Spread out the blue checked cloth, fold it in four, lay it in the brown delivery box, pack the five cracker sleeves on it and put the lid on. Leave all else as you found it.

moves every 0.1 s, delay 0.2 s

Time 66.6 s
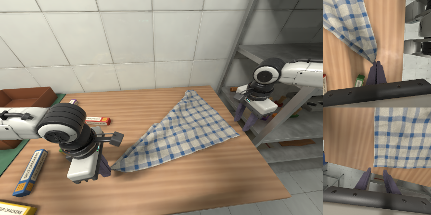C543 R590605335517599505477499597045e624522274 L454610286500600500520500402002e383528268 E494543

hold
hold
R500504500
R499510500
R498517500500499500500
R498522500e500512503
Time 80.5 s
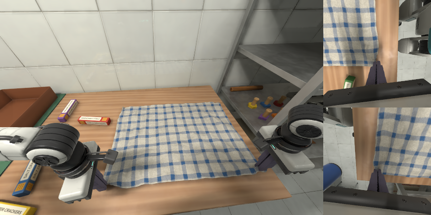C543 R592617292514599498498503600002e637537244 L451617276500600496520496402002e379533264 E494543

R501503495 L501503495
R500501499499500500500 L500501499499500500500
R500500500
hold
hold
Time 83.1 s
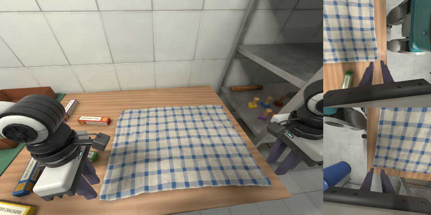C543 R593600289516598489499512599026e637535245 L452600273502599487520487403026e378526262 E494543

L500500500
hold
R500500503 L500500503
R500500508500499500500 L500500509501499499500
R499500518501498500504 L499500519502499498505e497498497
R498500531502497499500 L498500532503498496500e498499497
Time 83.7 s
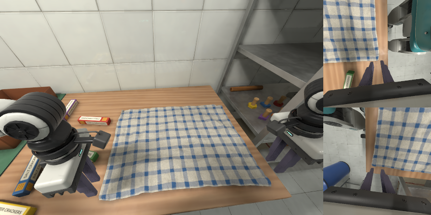C543 R593600290515598490498511599026e637535245 L452600274501599488520488403026e379525262 E494543

R498501541502495498510 L498501543503497495511e498503499
R498501548502494498500e487483535 L498501551504497494500e502504503
R498500551503494498504e484483535 L498500554505497494512
R498499553503494498500 L498500555505497494500
R497501552503494498500 L497501555505497494500
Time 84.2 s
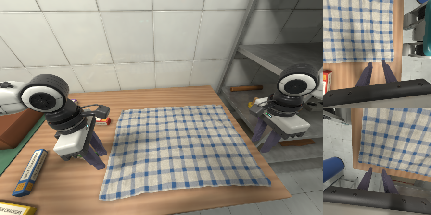C543 R592601308518598493491509599036e633529259 L451600293509599493523491403037e378526262 E494543

R497502553504494498500 L498501555505497493500
R498502552504494498500 L498501554505497493500
R498501552503494498500e475494530 L498502555505497494500e512505514
R497501553503494498500e472495530 L498502555505497494500e515505516
R497502553503494497500e470499529 L498502555505496493500e517507517
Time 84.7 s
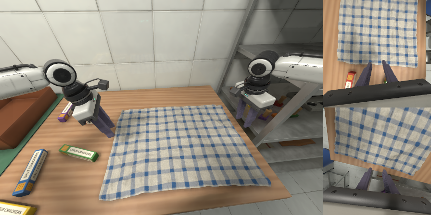C543 R590601337522598500480505598040e621524278 L449601323522598501528495404039e383530268 E494543

R498502552503494497500e468503528 L498501555505496493500
R498501552503494498500e466506527 L498501555504497493500
R498501551503494498500e464507524 L498501553504497494500
R498501547503495497500 L499501549504497494500
R498500538503496497500 L499500540504498495500
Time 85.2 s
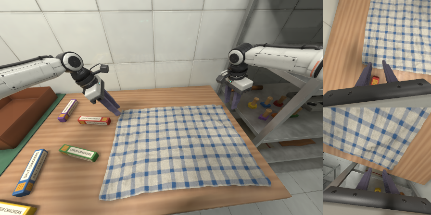C543 R589602369526596507469502595040e603524295 L447602356535593511534498406039e394534279 E494543

R499500526502497498500 L500500527503498497500
R500500514 L501500515
R500501505501499500500
hold
hold
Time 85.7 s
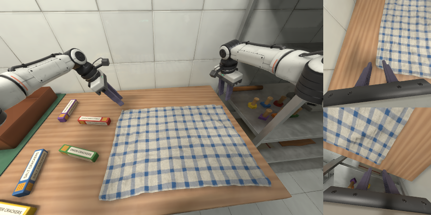C543 R588602383529595510464501593040e586529304 L447602372540590516537500407039e408538287 E494543

hold
L499500500500500499500
hold
L500500500
R500502500 L501502500500500501500
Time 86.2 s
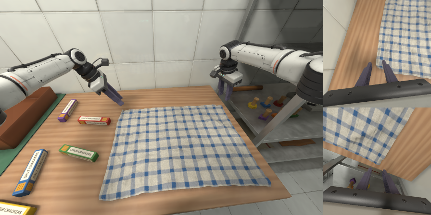C543 R588602383529595511463500593040e586529304 L447602372541590516537500407039e407538287 E494543

R499507501 L502507501500500502500
R497514501 L503515501499500504500
R496522502 L503523500497500506500
R496528502 L503528500497500507500
R496530502 L503530500498500506500
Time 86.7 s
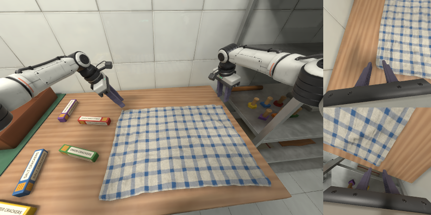C543 R587605384529595511463500593040e586531304 L447605373538591515537500407039e409540288 E494543

R496527501 L502527500498500505500
R498521501 L501522500
R499515500 L501515500
R500509500 L500510500
R500504500
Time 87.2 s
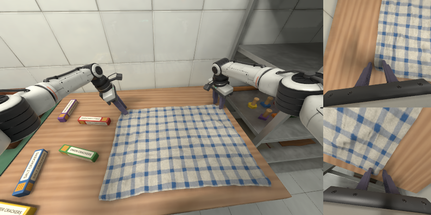C543 R585621384529595511463500593040e581540305 L449620372529595511537500407039e419545291 E494543

L499504500
hold
hold
R500503500500500500460 L500504500500500501461
hold
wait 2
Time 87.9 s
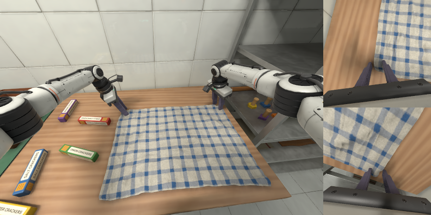C543 R585622385529595511463500593040e581541306 L449621373529595511537500407039e420546291 E494543

hold
hold
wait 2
R501498498 L499498499
R501491495e510488498 L499491496e487490498
R502478491499500501500 L500479491499500501500
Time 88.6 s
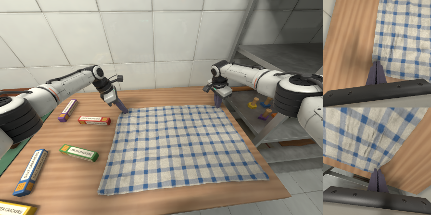C543 R585622385529595511463500593002e581541306 L449621373529595512536500407002e420546292 E494543

R501468486 L500468486
R501462482498500502500 L501462482498500501500
R501460479497501502500 L501460479497500501500
R502461475497501503500e524476486 L502461475497500502500
R502464471497500503500e525478484 L502463471497501502500
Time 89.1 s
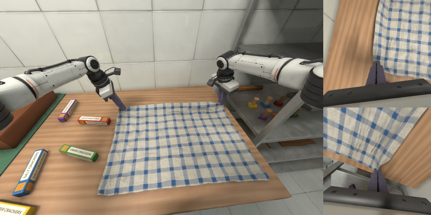C543 R586609379527596510463501593002e591530302 L449609367527596510537500407002e409538288 E494543

R502467467497500503500e525481481 L502466468497501503500e481475488
R502470465496501503500e525484479 L502470465496500503500
R503474461495501503500e524488479 L502474462495500503500
R502479459495500503500e525492476 L502479459495501503500
R502484456495500504500e525497476 L503483457495501503500
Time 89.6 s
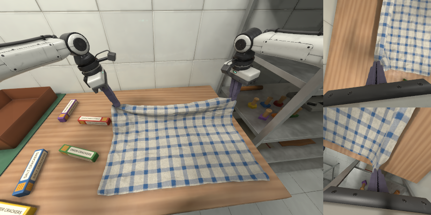C543 R587589362522597506464503593002e606519292 L450589350522597506537497407002e398525281 E494543

R503488454495501504500e525499474 L503487455495501504500
R503493453495501504500 L503493454495500504500
R503499453494500504500 L502500454495500504500
R502505454494500504500 L503505454495501504500
R502511454495501504500 L503510454495501504500
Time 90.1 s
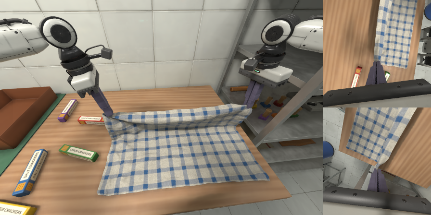C543 R588581338516599499464507593002e620518277 L452581326515599498536493407002e390518273 E494543

R503516455495501504500 L503516456495500503500e492501492
R503520458495500504500 L503521459495500503500e494501494
R502525461495500504500 L502525462495501503500
R502529464496501504500 L502528465496501503500
R502530468497501503500 L502530469497500502500
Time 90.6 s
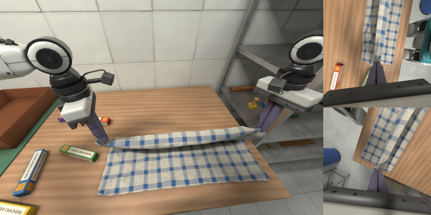C543 R590587313508599491464512592002e632526262 L453588301508599491537489408002e384519268 E494543

R501530473497500502500 L502530473497500502500
R501529480 L501529479
R501528485498500501500 L501528485498500501500
R501528487499500502500 L501528488498500501500
R501527488499500502500 L501527488499500501500e504509505
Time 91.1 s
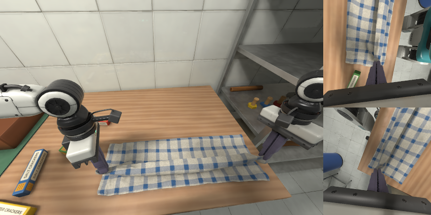C543 R591604297504599485464515592002e636534249 L454604285503599485536485408002e383525268 E494543

R500525490 L500525489499500501500
R500522491 L500522491
R500516494499500500500 L501516494
R500509496 L500509496
R501504498 L500504498
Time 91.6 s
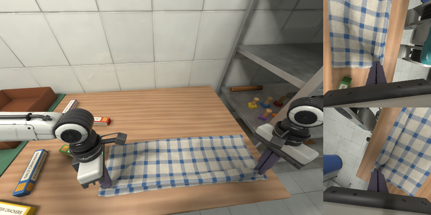C543 R591618291502599483464516592002e637537245 L454618279501599483537484408002e384532270 E494543

hold
hold
hold
R500502499500500501526 L500500500500501501526
hold
L501501500499500500500
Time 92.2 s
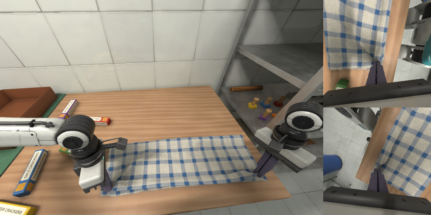C543 R591620290502599483463517592002e637537245 L455621278502599483537484409002e384533270 E494543

hold
L500500500
hold
hold
hold
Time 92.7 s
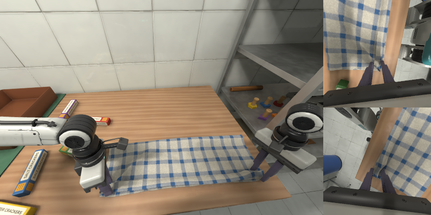C543 R591621289501599483463516592028e637537245 L455621278501598482536483408028e385533270 E494543

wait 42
R501499498499500499500 L500499498
R501496493498500499500 L501497494498500499500
R501491489496500499500 L501491489497500499500
R501483485495500499500 L502483485496500499500
R498477487496498500503 L504477487496498500503
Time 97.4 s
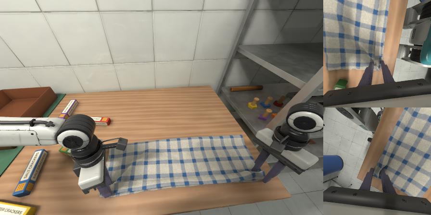C543 R592620287502598481464519591028e637537245 L455620276502598480536481409028e384533270 E494543

R493475494498496501500 L509475491498496501500
R485478503499492502511 L516478496500492502511e509486509
R476484510499488502500 L523483501501488503500e517486516
R470489515499485503520e490484538 L528488504502485503514e525486520
R467492517499483504500 L531492505503483503500e528488521
